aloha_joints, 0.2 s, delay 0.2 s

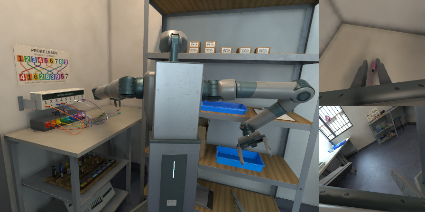R joints 68 110 -133 136 -84 93 -101, -118 -428 819, -89 31 -33, 45 66 -60, 128. L joints 75 40 -69 55 -116 55 -163, 906 441 854, 62 0 -79, 0 -100 0, 27. Torso joints 621. Base. Camera -889 128 1235, 98 -7 -20, -6 -100 4
[1.304, 0.692, -1.210, 0.968, -2.023, 0.962, -2.852, 0.21, 1.184, 1.928, -2.329, 2.380, -1.460, 1.615, -1.769, 1.00, 0.621, 0.000, 0.000, 0.000]

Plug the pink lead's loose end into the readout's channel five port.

[1.258, 0.678, -1.217, 0.939, -2.026, 0.901, -2.865, 0.21, 1.184, 1.928, -2.329, 2.380, -1.461, 1.615, -1.770, 1.00, 0.621, 0.000, 0.000, 0.000]
